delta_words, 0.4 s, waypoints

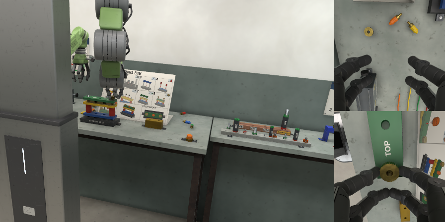R -242 345 1306, 0 100 0, 28 0 96, 25, tips 19 -20 146, 18 21 147, -18 6 141, -18 -6 142. L -488 313 1531, 0 100 0, -23 0 -97, 56, tips 18 36 146, 18 -36 146, -18 -36 146, -18 35 146. Base. Camera 499, 2 30 96, 100 -7 0

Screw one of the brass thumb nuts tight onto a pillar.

R left 4 up 1 near 8 cw 30 close 15t500516493i500478491m500493497r500506497 L near 1 tipaway 0 open 1t500500500i500500500m500500500r500500500 B500500500
